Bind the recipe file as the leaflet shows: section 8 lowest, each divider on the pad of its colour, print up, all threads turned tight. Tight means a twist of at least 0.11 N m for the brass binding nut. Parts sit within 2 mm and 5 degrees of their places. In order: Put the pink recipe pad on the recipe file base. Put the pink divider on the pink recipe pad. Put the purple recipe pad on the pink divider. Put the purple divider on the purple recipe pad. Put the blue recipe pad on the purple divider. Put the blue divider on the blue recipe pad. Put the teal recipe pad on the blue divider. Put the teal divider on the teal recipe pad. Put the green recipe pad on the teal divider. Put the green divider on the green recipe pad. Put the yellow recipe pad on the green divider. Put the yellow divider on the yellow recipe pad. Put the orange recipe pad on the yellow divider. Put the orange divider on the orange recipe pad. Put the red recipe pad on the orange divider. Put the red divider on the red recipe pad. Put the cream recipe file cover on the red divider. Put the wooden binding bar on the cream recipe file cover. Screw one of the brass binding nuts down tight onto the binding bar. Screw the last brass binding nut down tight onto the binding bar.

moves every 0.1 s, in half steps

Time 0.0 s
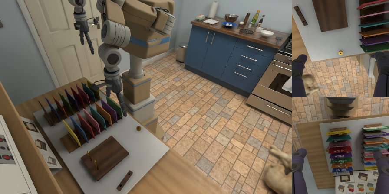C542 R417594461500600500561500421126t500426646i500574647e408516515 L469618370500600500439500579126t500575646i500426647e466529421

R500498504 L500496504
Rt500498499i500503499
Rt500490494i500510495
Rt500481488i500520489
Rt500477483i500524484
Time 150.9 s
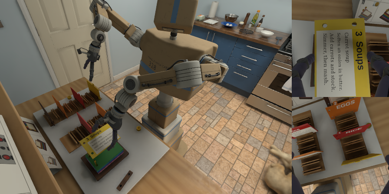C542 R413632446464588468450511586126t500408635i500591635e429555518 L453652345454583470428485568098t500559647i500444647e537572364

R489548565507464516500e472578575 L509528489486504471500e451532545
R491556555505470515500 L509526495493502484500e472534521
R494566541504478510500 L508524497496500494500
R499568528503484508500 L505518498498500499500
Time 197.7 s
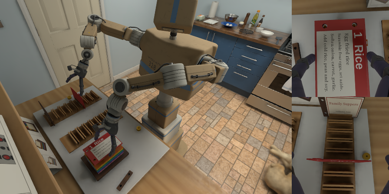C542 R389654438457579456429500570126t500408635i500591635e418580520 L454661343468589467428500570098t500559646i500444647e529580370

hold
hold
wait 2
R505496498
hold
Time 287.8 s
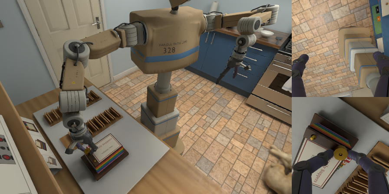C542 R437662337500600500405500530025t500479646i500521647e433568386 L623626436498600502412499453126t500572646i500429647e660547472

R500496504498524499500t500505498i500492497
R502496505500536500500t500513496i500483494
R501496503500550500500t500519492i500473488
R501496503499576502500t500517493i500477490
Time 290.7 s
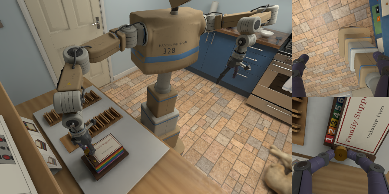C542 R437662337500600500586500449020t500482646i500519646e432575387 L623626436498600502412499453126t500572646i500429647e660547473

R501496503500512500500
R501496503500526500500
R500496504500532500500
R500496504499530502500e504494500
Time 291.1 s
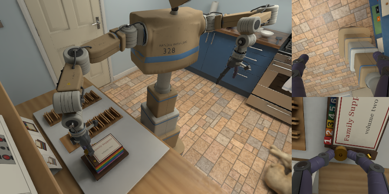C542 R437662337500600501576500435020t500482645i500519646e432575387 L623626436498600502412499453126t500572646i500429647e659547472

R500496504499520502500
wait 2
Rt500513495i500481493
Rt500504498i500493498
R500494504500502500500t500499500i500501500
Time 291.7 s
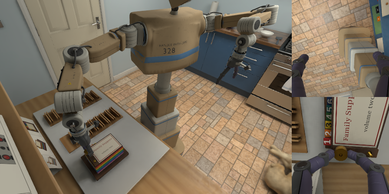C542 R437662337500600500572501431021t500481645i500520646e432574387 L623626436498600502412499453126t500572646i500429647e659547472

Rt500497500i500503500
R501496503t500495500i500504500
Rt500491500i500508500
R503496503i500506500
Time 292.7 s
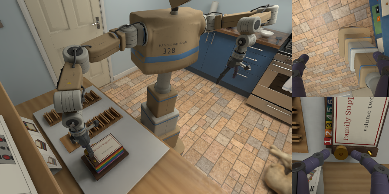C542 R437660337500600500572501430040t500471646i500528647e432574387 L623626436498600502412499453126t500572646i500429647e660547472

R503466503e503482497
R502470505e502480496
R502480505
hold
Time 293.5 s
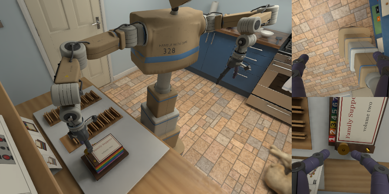C542 R435655340500600501576501435041t500471646i500528647e430570389 L623627436498600502412499453126t500572646i500429647e659547472

R458496576498454499500
R445496598501442498500
R439498613501438498500
R438500615501442498500
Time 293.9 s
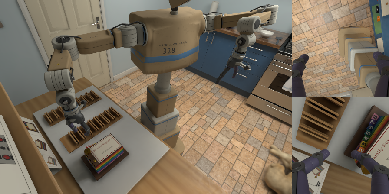C542 R423655360500600500596500471042t500471646i500529647e415572407 L622626436498600502412499453126t500572646i500429647e660547473

R437498613500450500500e451496605 Le499500497
R437496613500456500500e465472602 Le497500497
R434496615502460501500e473448603
R437496613503466499500e488434588
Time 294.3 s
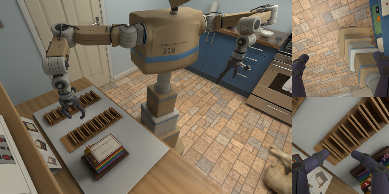C542 R409655384500600500600500502042t500470646i500529647e406567430 L623626436498600502412499453126t500572646i500429647e659547472

R434496615501470498500e498436585
R434496615500476500500
R434496614500480500500
R437496613500482500500
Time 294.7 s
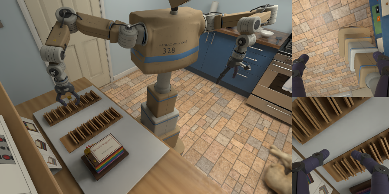C542 R395655407500600500598500520042t500470646i500529647e406556449 L623626436498600502412499453126t500572646i500429647e659547472

R436498614500486500500
R436498614500488500500e516488567
R434498615500482500500e517492559
R436498614500476500500e514496545
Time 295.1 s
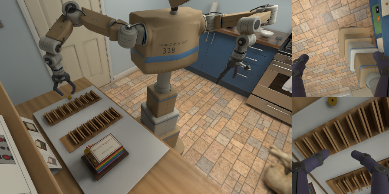C542 R381656431501600500595499532042t500470646i500529647e409553463 L623627436498600502412499453126t500572646i500429647e659547472

R436508614500468500500e509500530
R439522607499460502500e502512516
R451552588501460503500e492538503
R465576566501462503500e485564494
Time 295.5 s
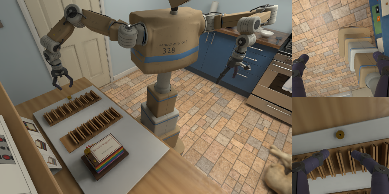C542 R369664451501600500583499556042t500470646i500529647e410556467 L623626436498600502412499453126t500572646i500429647e659547472

R481574536501462503500e488562493
R493556512501464503500e492546493
R500526500501478503500
hold
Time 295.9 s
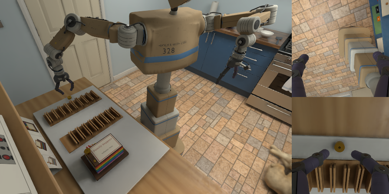C542 R367674454500600500570500572042t500470646i500529647e408566466 L622626436498600502412499453126t500572646i500429647e659548472

hold
R502498501500500500500
hold
hold
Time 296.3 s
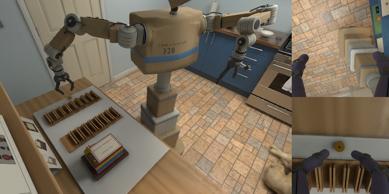C542 R367674454500600500570499572042t500470646i500529647e408566466 L623626436498600502412499453126t500572646i500429647e659548472

hold
hold
hold
R502498501
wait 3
R503518497
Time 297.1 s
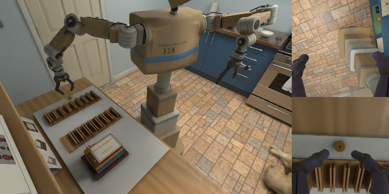C542 R367675454500600500570500572042t500470646i500529647e408566466 L623626436498600502412499453126t500572646i500429647e659548472

R507538494
R504548495
R502542501
R501530503
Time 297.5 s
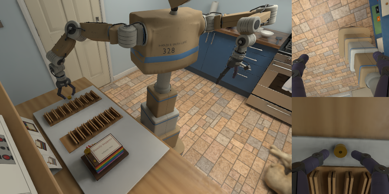C542 R368684453501600500570499572042t500470646i500529647e407574464 L622626436498600502412499453126t500572646i500429647e659548472

R501516503
hold
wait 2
R502498501
R502500501
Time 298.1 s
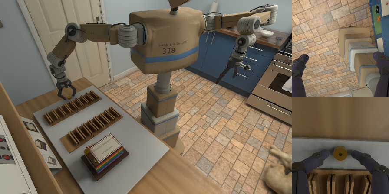C542 R368686453500600500570500572042t500470646i500529647e407576463 L623626436498600502412499453126t500572646i500429647e659548472

hold
R501498503
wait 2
R501496503t500511500i500488500
hold
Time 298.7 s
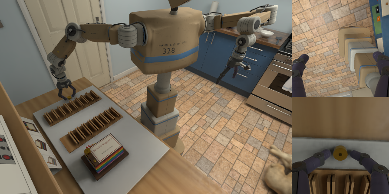C542 R368686453500600500570499572031t500476646i500524647e407576463 L623626436498600502412499453126t500572646i500429647e659548472

Rt500510500i500489500
R502496501t500502499i500495498
Rt500505498i500491496
Rt500507497i500488495
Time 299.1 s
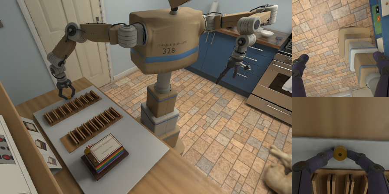C542 R368686452500600500570499572023t500479646i500519646e407576463 L623626436498600502412499453126t500572646i500429647e659548472

Rt500508497
Rt500509497
hold
hold
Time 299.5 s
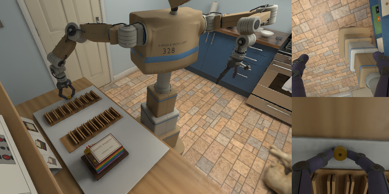C542 R368686452500600500570500572022t500480645i500518646e407576463 L623626436498600502412499453126t500572646i500429647e659548472

R504474502499496502500
R507450494497490501500
R519434475500474500500
R536430448501458498500
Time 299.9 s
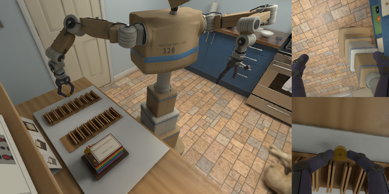C542 R370676448499600500559500581022t500480645i500518646e407567464 L623626436498600502412500453126t500572646i500429647e659548472

R553446422501448498500
R564468405498440499500e497456464
R569480399498438499500e496472457
R570480397499436497500e494480446
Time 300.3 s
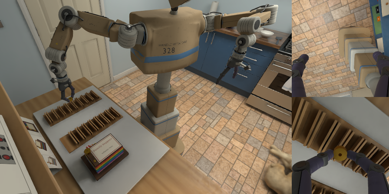C542 R384669428499600500519500598022t500480645i500518646e407556457 L623627436498600502412500453126t500572646i500429647e659547472

R572480393501434498500e495482433
R570480397501434498500e497486434
R572480398499434497500e499496435
R569480399498438499500e501504429
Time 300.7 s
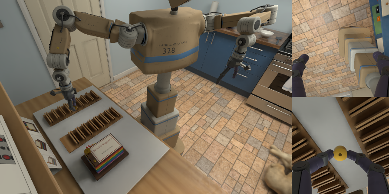C542 R399665405500600500470500595022t500480645i500518646e406553443 L623627436498600502412500453126t500572646i500429647e659547472

R569480399498440499500e503510430
R570480397500442500500e505518424
R571480395500444500500e508526421
R570480397500450500500e513534419
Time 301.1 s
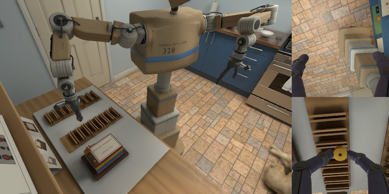C542 R414661383500600500434500575022t500480645i500519646e408556427 L623627436498600502412500453126t500572646i500429647e659547472

R570480397501456498500e515546422
R571478395500462500500e523556417
R567480398498470499500
R568482402500476500500
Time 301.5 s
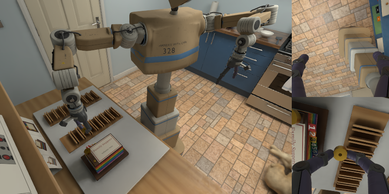C542 R429658360501600500416501555022t500480645i500519646e413567410 L623627436498600502412500453126t500572646i500429647e659547472

R550484430500486500500
R534490460500492500500
R521492476499494502500e521510470
R517492479499494502500e520498472
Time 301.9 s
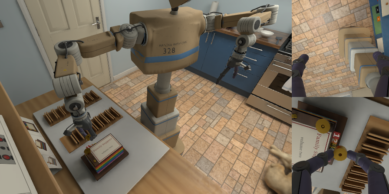C542 R436656351501600501413500549022t500480645i500519646e419574399 L623626436498600502412499453126t500572646i500429647e660547473

R518490473497496501500e524492469 Le497500497
R519492473497496501500e523494470
R519490475499496502500e525494471
R525490465499494502500
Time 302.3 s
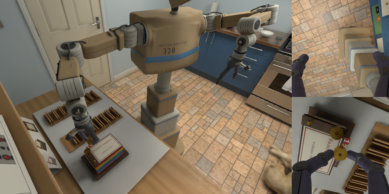C542 R440655344500600500411500546022t500480645i500519646e424573394 L623627436498600502412499453126t500572646i500429647e659547473

R545486438500494500500e568492435
R554484425500494500500e590482427
R545482436497494501500e580480442
R530486458497494501500e560488464 Le499502497
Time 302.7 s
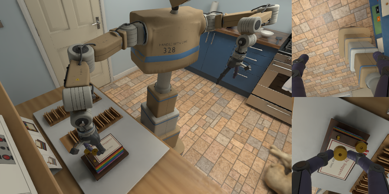C542 R449652330500600500409500542022t500480645i500519646e439570382 L623626436498600502412499453126t500572646i500429647e660547472

R512494486e532498480
Re510500491
hold
hold
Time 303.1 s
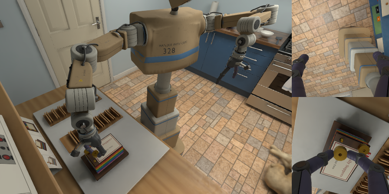C542 R450652329500600500409500541022t500480645i500519646e443569380 L622626436498600502412500453126t500572646i500429647e659547473

hold
hold
hold
R499496508
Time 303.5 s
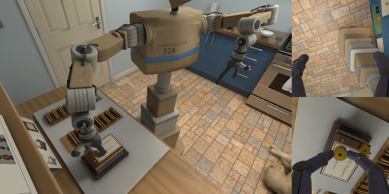C542 R450652329500600500409500541022t500480645i500519646e443569380 L623627436498600502412499453126t500572646i500429647e659547473

hold
hold
hold
R495502496
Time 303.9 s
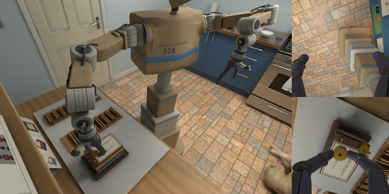C542 R450652329500600500409500541022t500480645i500519646e442569380 L623626436498600502412499453126t500572646i500429647e659547473

R488508487
R490512487
R495512496
R498512504
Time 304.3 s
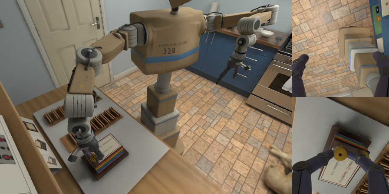C542 R448656326500600500409500541022t500480645i500519646e447571378 L623627436498600502412499453126t500572646i500429647e659547473

R500512504
R502510505
R502510505
R502510505
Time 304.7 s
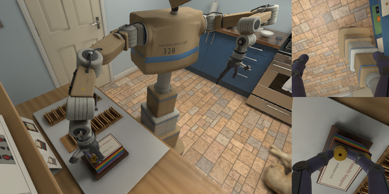C542 R448659326500600500409500541022t500480645i500519646e447572378 L623626436498600502412499453126t500572646i500429647e659547473

R502508505
hold
R500498504
hold
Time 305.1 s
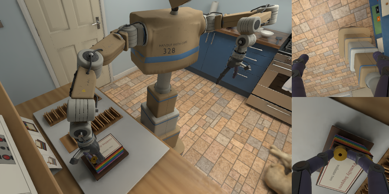C542 R448660326500600500409500541022t500480645i500519646e447573377 L623626436498600502412499453126t500572646i500429647e659547473

hold
R502500505t500510497i500488497
R502502505i500487496
R500500504500506500500t500510496i500486495
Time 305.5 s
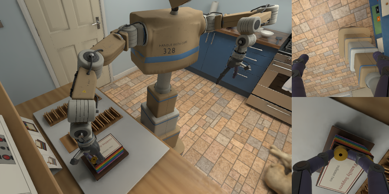C542 R448661326500600500409500542021t500481645i500519646e448574377 L623626436498600502412499453126t500572646i500429647e659547473

R500498506500516500500i500485495
R500498506500538500500
R500498506500560500500
R501498507500584500500
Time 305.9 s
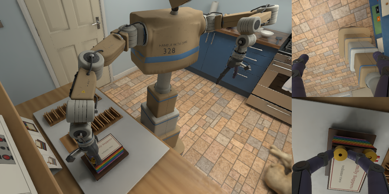C542 R448661326500600500428500569021t500481645i500519646e448575377 L623626436498600502412499453126t500572646i500429647e659547472

R501498507500604500500e504500500
R501498507500610500500
R501498507499614502500
R501498507499614502500e504502500
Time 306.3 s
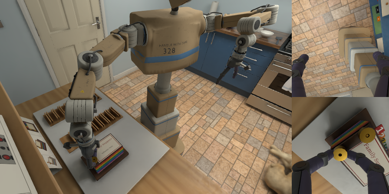C542 R448661326500600500501500600021t500481645i500518646e447575377 L623626436498600502412499453126t500572646i500429647e659547473

R501498509500612500500
R501498509500610500500e505502498
R501498507500612500500e508500497
R501498507500612500500
